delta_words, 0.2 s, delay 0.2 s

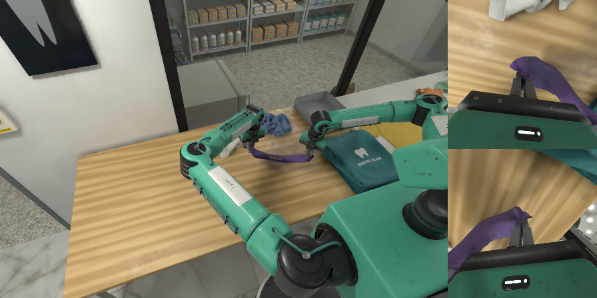R 378 848 719, 0 100 0, 81 0 -58, 5. L 109 840 763, 1 100 0, 94 -1 34, 7. Base. Camera 990, -2 74 67, 100 2 0

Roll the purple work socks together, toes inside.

R left 2 down 27 near 13 cw 4 close 5 L left 1 down 34 near 13 cw 1 open 1 B500500500
